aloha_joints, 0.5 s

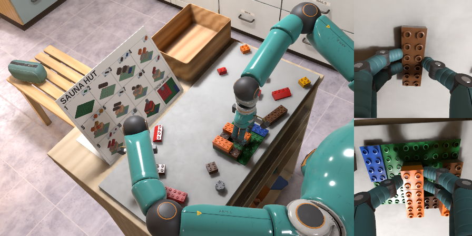R joints 134 46 -89 113 109 -78 1, 396 -4 920, -1 0 -100, -2 100 0, 25, tips 0 -22 144, 12 20 146, -12 21 146. L joints 118 69 -87 82 -77 85 -17, 591 271 897, 0 1 -100, 58 -81 -1, 25, tips 0 21 145, 12 -22 146, -12 -21 146. Torso joints 383. Base. Camera 46 583 1951, 45 -40 -80, -77 -63 -13
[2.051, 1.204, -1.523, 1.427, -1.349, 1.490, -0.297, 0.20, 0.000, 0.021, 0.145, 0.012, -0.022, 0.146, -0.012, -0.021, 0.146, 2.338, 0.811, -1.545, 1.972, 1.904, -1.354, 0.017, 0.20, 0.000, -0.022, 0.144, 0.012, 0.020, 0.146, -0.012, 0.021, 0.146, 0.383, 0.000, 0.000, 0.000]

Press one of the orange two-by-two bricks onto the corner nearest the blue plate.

[2.053, 1.203, -1.523, 1.424, -1.348, 1.492, -0.299, 0.09, 0.000, -0.002, 0.135, 0.012, -0.002, 0.138, -0.012, -0.001, 0.139, 2.335, 0.813, -1.566, 1.977, 1.899, -1.325, 0.011, 0.09, 0.000, 0.002, 0.134, 0.012, 0.002, 0.139, -0.012, 0.002, 0.139, 0.382, 0.000, 0.000, 0.000]
